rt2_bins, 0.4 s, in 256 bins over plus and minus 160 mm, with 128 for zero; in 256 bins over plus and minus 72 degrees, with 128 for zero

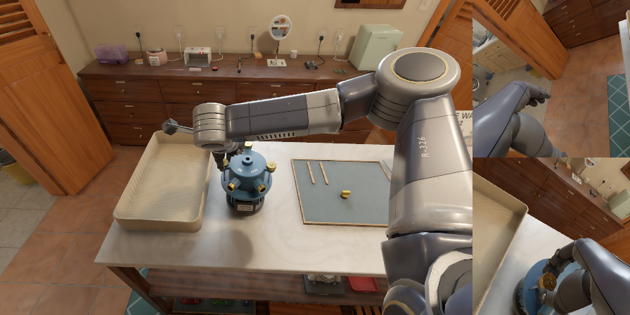R 519 -59 205, 1 1 -100, 91 -42 0, 20, tips 14 28 124, 24 63 126, 7 63 125, -10 43 56, -22 42 51. L 377 441 308, 0 0 -100, -94 -35 -1, 96, tips 15 12 123, 21 -106 124, 4 -106 125, -13 -107 122, -28 -104 102. Base. Head -12 45. Camera 99 -3 641, 70 -15 -70, -21 -98 1

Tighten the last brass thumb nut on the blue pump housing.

0 128 127 128 128 129 97 196 126 116 131 128 136 129 128 134 129 128 128 128 128 128 128 128 128 128 128 128 128 0 128 128 128 128 128 128 128 128 128 128 128 128 128 128 128 128 128 128 128 128
